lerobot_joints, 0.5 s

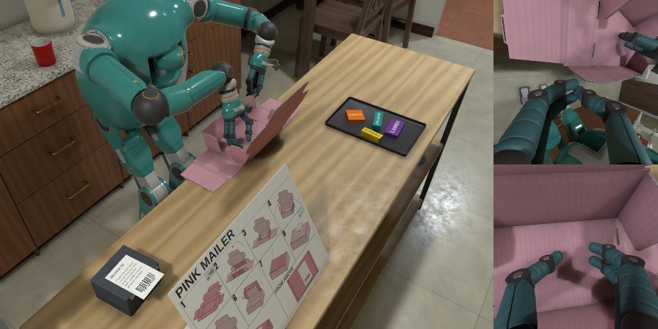R joints 100 39 -79 111 -120 92 6, 488 -35 22, 41 -10 -90, -5 -99 9, 38, tips 0 -28 145, 12 28 147, -12 28 147. L joints 23 65 -2 133 -89 71 -38, 367 181 43, 16 -65 -74, 3 -75 66, 0, tips 0 5 144, 12 -4 146, -12 -3 146. Torso joints 434. Base. Camera 1178 -984 995, -43 60 -68, 81 58 0
{"right_j1.pos": 99.7, "right_j2.pos": 39.1, "right_j3.pos": -78.9, "right_j4.pos": 111.0, "right_j5.pos": -119.9, "right_j6.pos": 91.7, "right_j7.pos": 6.1, "right_grip.pos": 30, "right_thumb_x.pos": 0.0, "right_thumb_y.pos": -27.9, "right_thumb_z.pos": 145.1, "right_index_x.pos": 11.5, "right_index_y.pos": 27.5, "right_index_z.pos": 146.8, "right_middle_x.pos": -11.5, "right_middle_y.pos": 27.5, "right_middle_z.pos": 146.7, "left_j1.pos": 23.4, "left_j2.pos": 64.9, "left_j3.pos": -2.5, "left_j4.pos": 132.5, "left_j5.pos": -89.1, "left_j6.pos": 71.0, "left_j7.pos": -37.5, "left_grip.pos": 0, "left_thumb_x.pos": 0.0, "left_thumb_y.pos": 4.8, "left_thumb_z.pos": 144.1, "left_index_x.pos": 11.5, "left_index_y.pos": -3.7, "left_index_z.pos": 146.2, "left_middle_x.pos": -11.5, "left_middle_y.pos": -3.3, "left_middle_z.pos": 146.3, "t1.pos": 434.1, "forward.pos": 0.0, "left.pos": 0.0, "turn_left.pos": 0.0}

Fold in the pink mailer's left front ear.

{"right_j1.pos": 99.2, "right_j2.pos": 38.4, "right_j3.pos": -80.0, "right_j4.pos": 109.8, "right_j5.pos": -120.1, "right_j6.pos": 91.6, "right_j7.pos": 5.6, "right_grip.pos": 41, "right_thumb_x.pos": 0.0, "right_thumb_y.pos": -39.8, "right_thumb_z.pos": 148.3, "right_index_x.pos": 11.5, "right_index_y.pos": 27.7, "right_index_z.pos": 146.9, "right_middle_x.pos": -11.5, "right_middle_y.pos": 31.5, "right_middle_z.pos": 147.7, "left_j1.pos": 38.0, "left_j2.pos": 60.4, "left_j3.pos": -12.7, "left_j4.pos": 123.0, "left_j5.pos": -89.3, "left_j6.pos": 74.7, "left_j7.pos": -43.5, "left_grip.pos": 0, "left_thumb_x.pos": 0.0, "left_thumb_y.pos": 4.3, "left_thumb_z.pos": 144.4, "left_index_x.pos": 11.5, "left_index_y.pos": -3.4, "left_index_z.pos": 146.2, "left_middle_x.pos": -11.5, "left_middle_y.pos": -3.0, "left_middle_z.pos": 145.7, "t1.pos": 433.4, "forward.pos": 0.0, "left.pos": -0.2, "turn_left.pos": 0.0}
